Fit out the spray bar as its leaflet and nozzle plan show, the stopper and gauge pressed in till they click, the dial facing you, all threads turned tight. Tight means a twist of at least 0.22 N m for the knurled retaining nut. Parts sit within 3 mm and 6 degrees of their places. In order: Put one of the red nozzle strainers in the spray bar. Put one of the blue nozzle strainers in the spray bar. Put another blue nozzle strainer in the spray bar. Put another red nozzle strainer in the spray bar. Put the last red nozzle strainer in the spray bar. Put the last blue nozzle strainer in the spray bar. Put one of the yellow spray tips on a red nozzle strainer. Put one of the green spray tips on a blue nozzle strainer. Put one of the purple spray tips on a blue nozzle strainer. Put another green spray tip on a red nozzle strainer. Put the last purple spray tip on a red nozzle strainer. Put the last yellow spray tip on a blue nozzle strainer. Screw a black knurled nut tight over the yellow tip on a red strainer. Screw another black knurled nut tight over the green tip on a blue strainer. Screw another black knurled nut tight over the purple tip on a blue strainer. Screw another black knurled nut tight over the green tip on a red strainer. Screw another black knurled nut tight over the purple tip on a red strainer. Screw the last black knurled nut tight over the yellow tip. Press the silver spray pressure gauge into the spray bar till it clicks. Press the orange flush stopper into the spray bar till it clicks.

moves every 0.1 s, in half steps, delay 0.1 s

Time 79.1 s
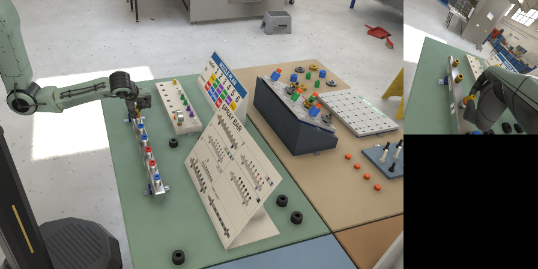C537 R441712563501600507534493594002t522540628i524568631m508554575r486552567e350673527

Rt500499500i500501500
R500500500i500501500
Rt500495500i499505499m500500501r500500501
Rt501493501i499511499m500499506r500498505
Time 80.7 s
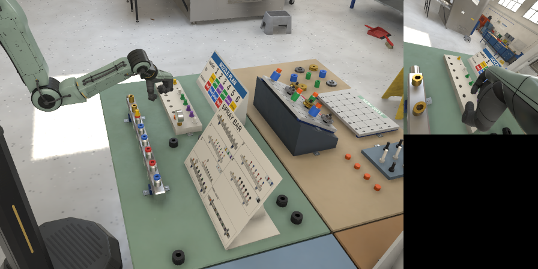C537 R462704585501600504554496584011t522535628i524578630m508552589r487548580e368671531

R565530573502520496500
R565534573502520496500
R563538572502522496500
R560540568502520496500
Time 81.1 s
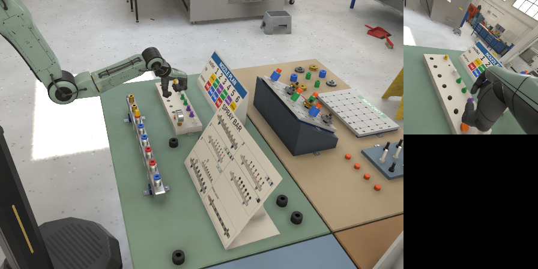C537 R477711601502600504566496575011t522535628i524578630m508552589r487548580e380668538

R556542564502518496500
R545542549502516496500
R526540530502510496500
R512532514
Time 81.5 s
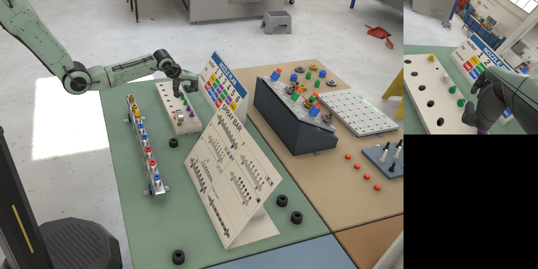C537 R488720614503600504575495566011t522535628i524578630m508552589r487548580e390663547

R503520503
R500510500501502498500
hold
hold
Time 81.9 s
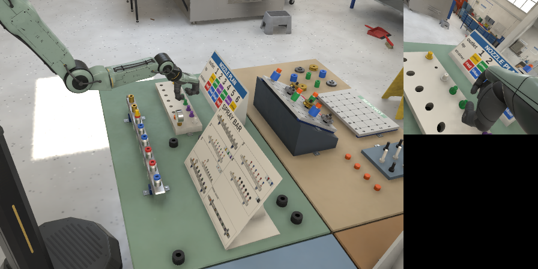C537 R489723615504600504576494565011t522535628i524578630m508552589r487548580e391662548

hold
hold
R501508498
R501518498
R500528500
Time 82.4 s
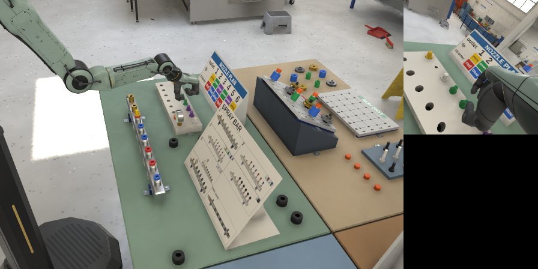C537 R489724615504600504576494565011t522535628i524578630m508552589r487548580e391662548

R500532500t500501500i500499500
R500526500t500504500i500496500
R500516500
R500508500i500496500
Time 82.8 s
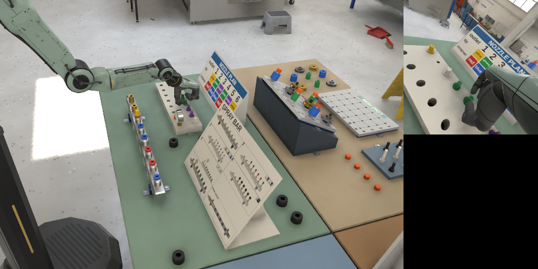C537 R489730615504600504576494564009t522536629i524577630m508552589r487548580e392662548

Rt500502500i500496500
Ri501496500
Rt500502500i501496500
Rt500497500i501496500
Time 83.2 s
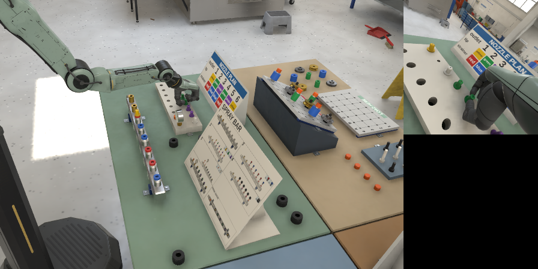C537 R489731615505600504576494564003t522539629i524572630m508552589r487548580e392662549

Ri500499500
Rt500502499i500499499m500500499r500500499
Rt500507498i500496498m500500497r500500497
Rt501510497i501494497m500499496r500500496
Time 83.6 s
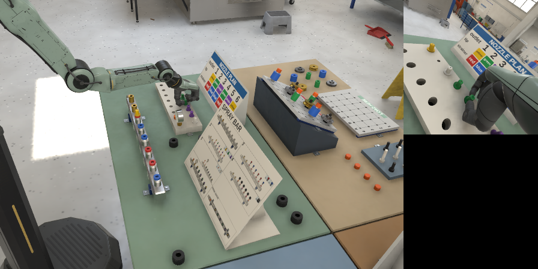C537 R489731615505600504576494564004t522537629i525569630m508552589r487548579e392662549

Rt501507497m500500496
Rt501507497i501493497m500500496r500500497
Rm500500496r500500497
Rm500500496r500500497
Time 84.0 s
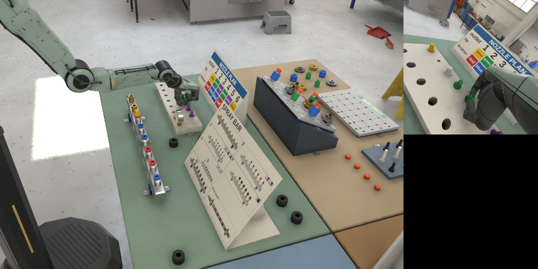C537 R489731615505600504576494564000t522541628i525569630m508552584r487548575e392662549

Rt501507497m500500496r500501497
R500498500m500500496r500501497
R500486500
R497472497m500501498r500501497
